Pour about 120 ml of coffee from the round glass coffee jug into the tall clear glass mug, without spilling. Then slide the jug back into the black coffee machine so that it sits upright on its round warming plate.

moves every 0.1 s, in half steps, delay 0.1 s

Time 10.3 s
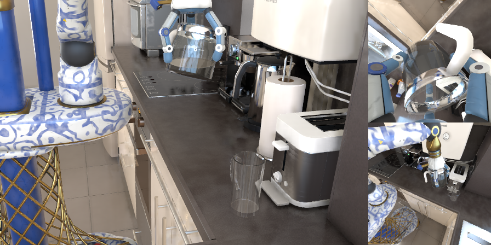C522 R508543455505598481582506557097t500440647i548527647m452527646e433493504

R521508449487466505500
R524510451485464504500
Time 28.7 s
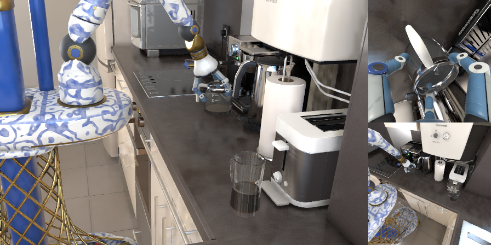C522 R532604584542590513586456525091t500446647i546525646m453526647e456486558

R498492499
R500482500i458479487
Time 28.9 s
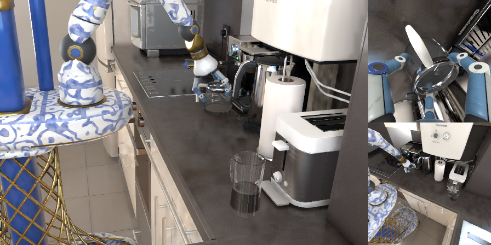C522 R532603584542590513586456525090t500446647i546524646m453526647e455486558

R500470500
R502462501
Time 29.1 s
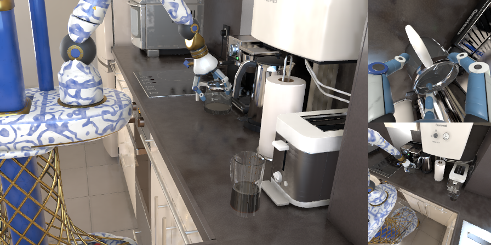C522 R532601584542590513586456525090t500446647i546525647m453526647e454485557

R506456502
R518462505
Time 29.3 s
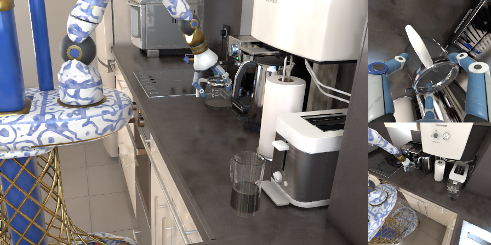C522 R532596584542590513586456525090t500446647i546525647m453526647e451484556

R532476510
R538492512
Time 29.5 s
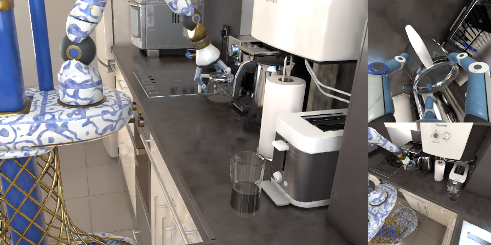C522 R536594585542590513586456525090t500446647i546525647m453526647e452484556

R536498511i458480487m542479487
R529498508
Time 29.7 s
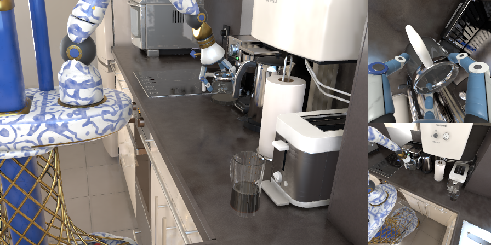C522 R540594587542590513586456525090t500446647i546525647m453526647e455486556

R521496505
R512498504
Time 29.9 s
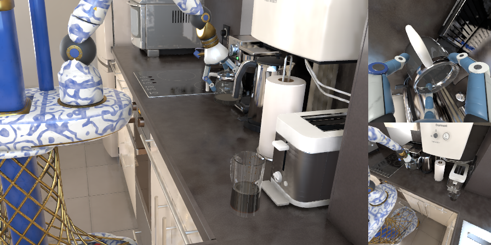C522 R542594587542590513586456525090t500446647i546525647m453526647e457487556

hold
hold
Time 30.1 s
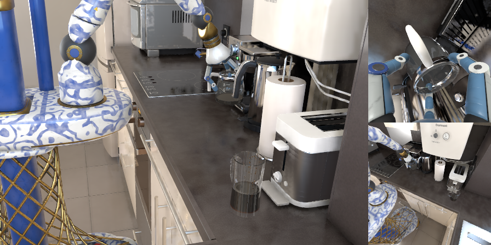C522 R543594588542590513586456525090t500446647i546525647m453526647e457487556

hold
Rm543480487
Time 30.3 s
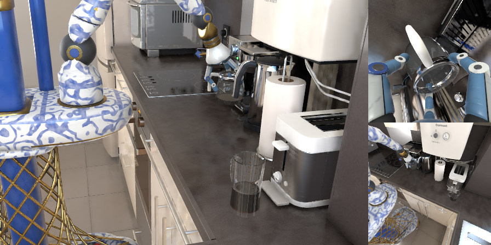C522 R543594588542590513586456525090t500446647i546525647m453526647e457487556

hold
hold
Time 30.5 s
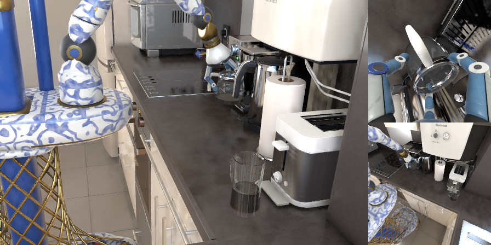C522 R543594588542590513586456525090t500446647i546525647m453526647e457487556

R498498499i457481487
hold
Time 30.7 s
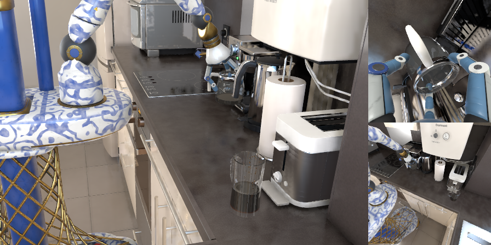C522 R543594587542590513586456525090t500446647i546525647m453526647e457487556

hold
hold
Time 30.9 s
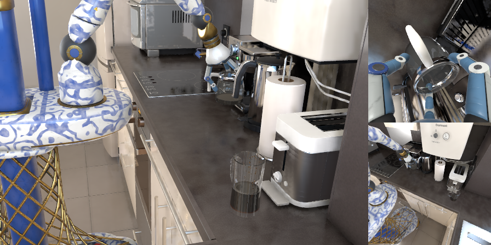C522 R543594587542590513586456525090t500446647i546525647m453526647e457487556

R506498502
R513498502
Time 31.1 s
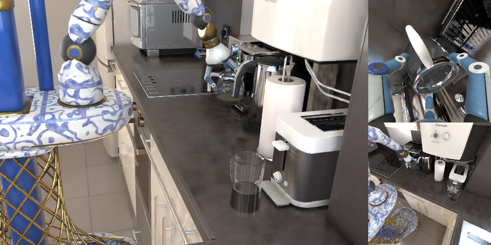C522 R543594588542590513586456525090t500446647i546525647m453526647e458487556

R522498503
R529500503
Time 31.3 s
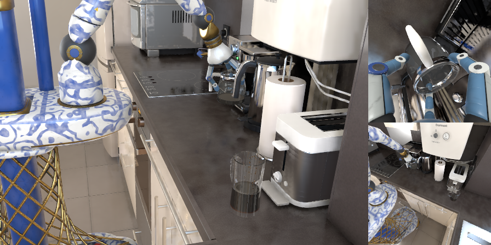C522 R545594588542590513586456525090t500446647i546525647m453526647e459488557

R533498506
R534498507
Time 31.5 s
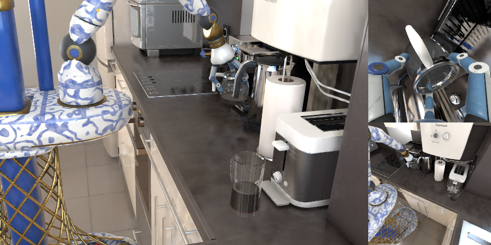C522 R549594588542590513586456525090t500446647i546525647m453526647e462489557

R531496507i457481486m544481486
R527498507
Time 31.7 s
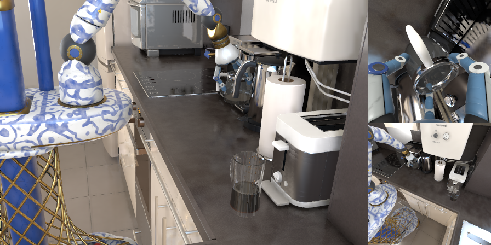C522 R552594589542590513586456525090t500446647i546525647m453526647e464491557

R520500506
R512502504
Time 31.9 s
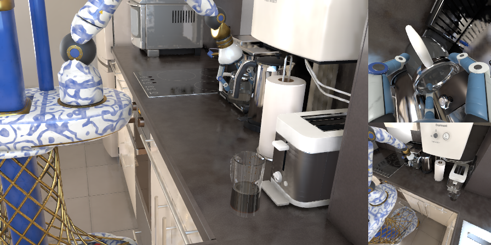C522 R555594590542590513586456525090t500447647i546525647m453527647e466492557

R506502502
R503506499
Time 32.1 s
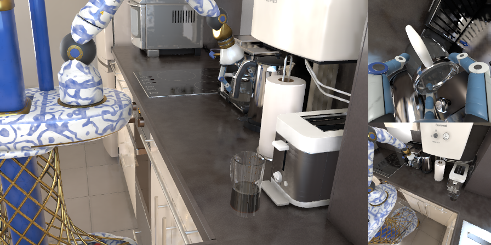C522 R556595590542590513586456525090t500447647i546525647m453527647e467493558

hold
hold
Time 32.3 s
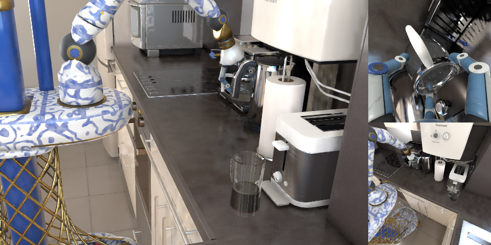C522 R556595590542590513586456525090t500447647i546525646m453527647e467493558

hold
hold
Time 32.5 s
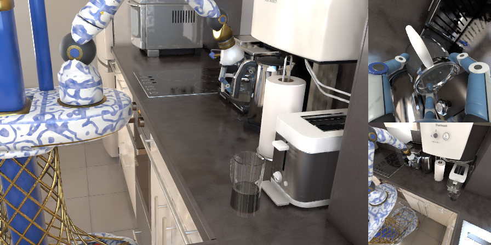C522 R556595590542590513586456525090t500447647i546526646m453527647e467493558

hold
hold
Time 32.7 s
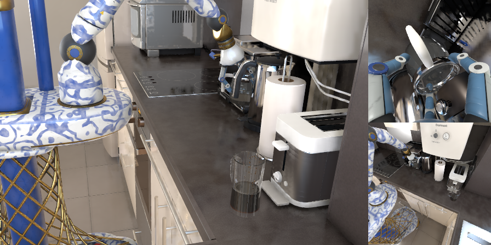C522 R556595590542590513586456525090t500447647i546526646m453527647e467493558

Rt500527495i456482486
hold
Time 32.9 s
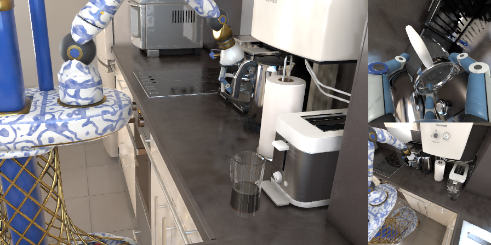C522 R556595590542590513586456525090t500447647i546526646m453527647e467493558

R500498500
hold
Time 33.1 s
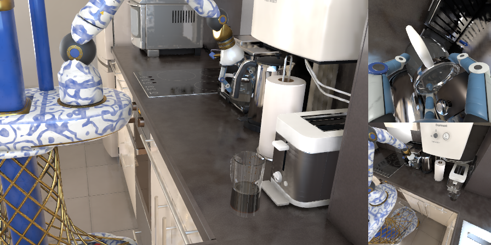C522 R556595590542590513586456525090t500447647i546526647m453527647e467493558

hold
hold
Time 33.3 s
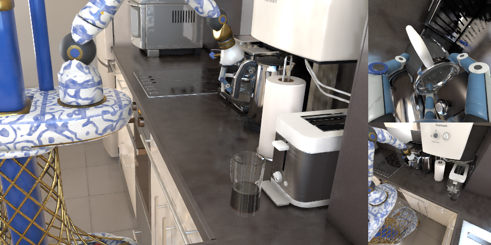C522 R556595590542590513586456525090t500447647i546526647m453527647e467493558

hold
hold
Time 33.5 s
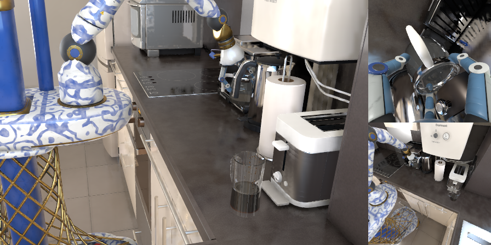C522 R556595590542590513586456525090t500447647i546526647m453527647e467493558

hold
hold
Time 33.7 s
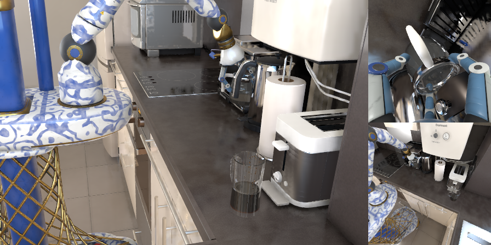C522 R556595590542590513586456525090t500447647i546526647m453527647e467493558

Rt500520498i466484492m534484492
Rt500507500i488495500m512495500
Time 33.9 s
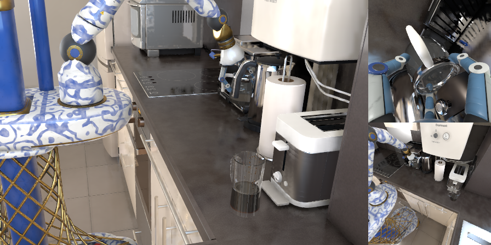C522 R556595590542590513586456525091t500447647i546526647m453527647e467493558

Rt500499500i501500500m499500500
Rt500499500i501501500m499501500
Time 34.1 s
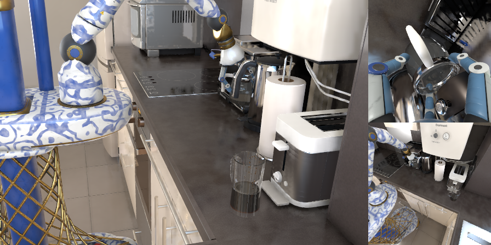C522 R556595590542590513586456525093t500446647i547526647m452528647e467493558

Rt500498500i501501500m499501500
Rt500498500i501501500m499501500
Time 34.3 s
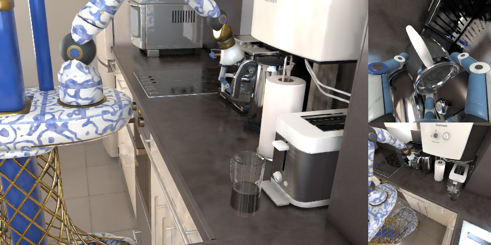C522 R556595590542590513586456525096t500445647i548527647m450528647e467493558

Rt500494500i504503500m496503500
Rt500495500i505503500m495503500
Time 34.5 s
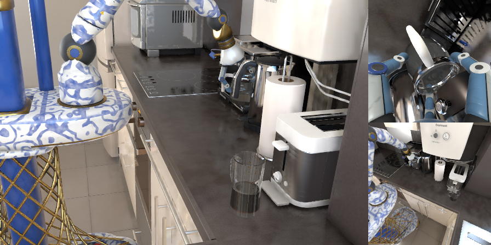C522 R556595590542590513586456525099t500443647i549528647m450529647e467493558

Ri503503500m497502500
Ri501501500m500500499
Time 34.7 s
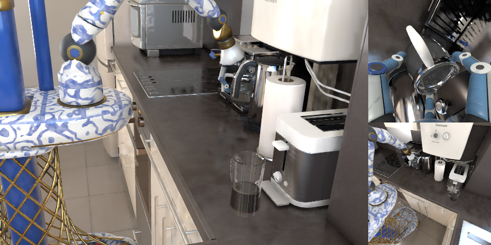C522 R556595590542590513586456525106t500439647i552530647m446531647e467493558

R500502500t500498500i502501500m499500500
R497504501499500497500t500496500i504502500m497502500
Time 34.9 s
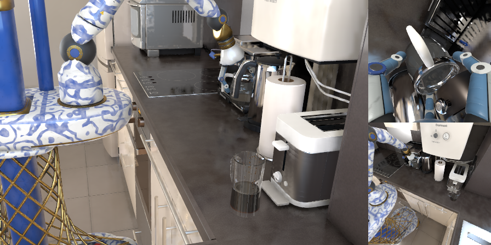C522 R556595590542590513586456525106t500439647i552530647m447531647e467493558

R496504499500500493500
R491502499505500486500
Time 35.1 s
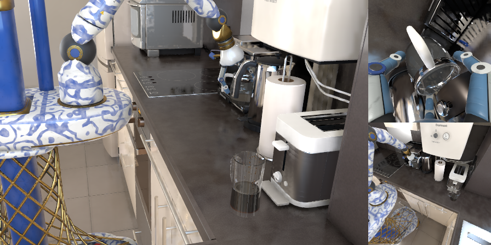C522 R555596590544589513585454525111t500436647i555532647m445532647e466492558

R490502498506500480500
R486502495505500475500
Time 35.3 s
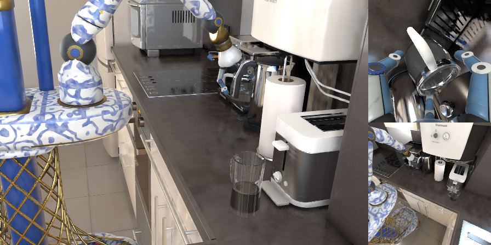C522 R555596590550585515582447524113t500436647i556532647m444533647e464491559

R483504496508500471500
R481504496510500468500
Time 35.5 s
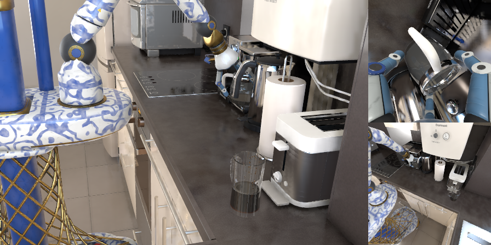C522 R553596590559579517576439522113t500435647i556532647m444533647e461489562

R482504495508500467500
R483502496508500467500
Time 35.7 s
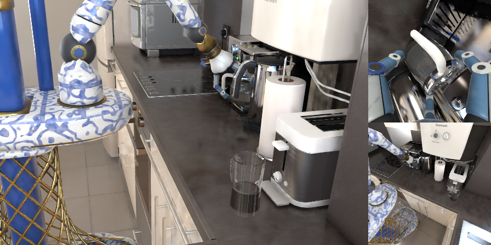C522 R551596589568571520568430520113t500435647i556532647m444533647e459489567

R486502495508500467500
R489502495508500471500
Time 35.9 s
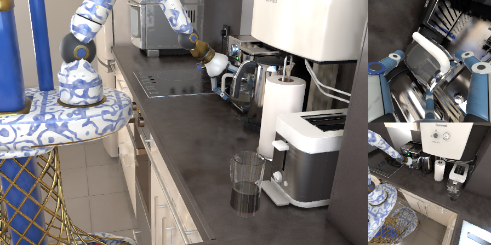C522 R550596589575562523559421517113t500435647i556532647m444533647e459490571

R492502497506502477500
R494502498504502483500
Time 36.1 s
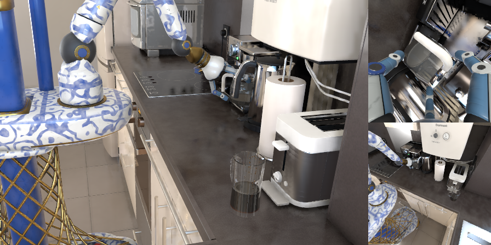C522 R549596589580555524553416515113t500435647i556532647m444533647e460491573

R497500498504500488500
R504500501
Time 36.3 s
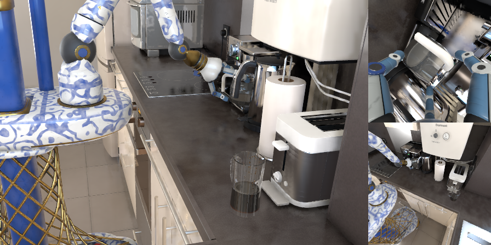C522 R549596588583551524549414514113t500435647i556532647m444533647e461492574

R509500504
R518500505
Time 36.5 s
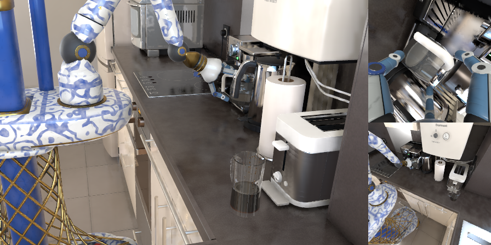C522 R550596589583550524548413514113t500435647i556532647m444533647e462492574

R524500507
R529500508
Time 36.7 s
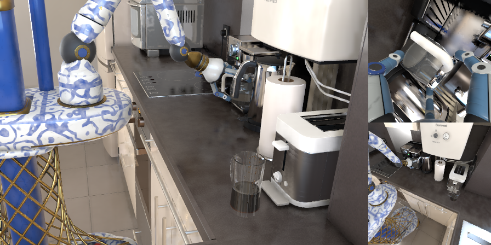C522 R552596590583550524548413514113t500435647i556532647m444533647e463493574

R529500508
R529500508
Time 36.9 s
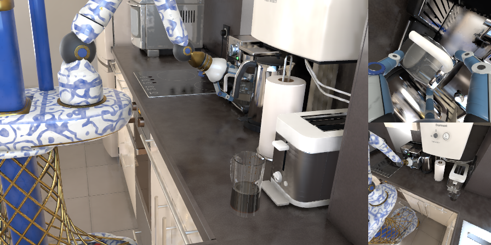C522 R555596590583550524548414514113t500435647i556532647m444533647e464494575

R528500509
R521500508
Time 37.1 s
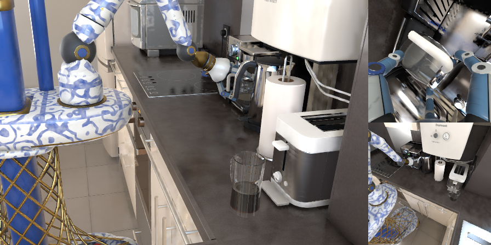C522 R558596591583550524548414514114t500435647i556532647m444533647e465495575

R515500506
hold
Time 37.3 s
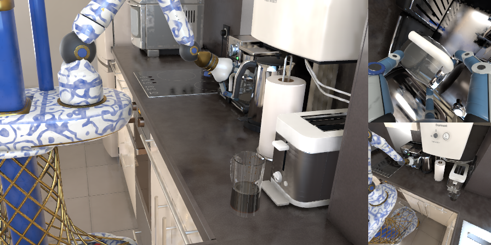C522 R560596592583550524548414514114t500435647i556532647m444533647e466496575

R504500501
hold
